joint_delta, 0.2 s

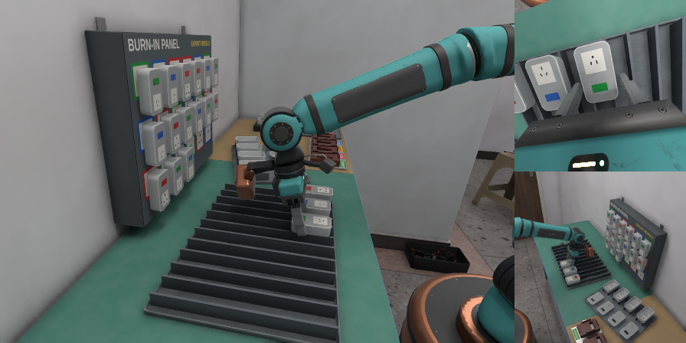R joints 16 11 104 3 82 9, 652 -156 49, -26 13 -96, 43 90 0, 68. Camera 927 427 437, -24 -89 -39, -97 25 4

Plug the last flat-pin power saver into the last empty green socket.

R500500500500501500479
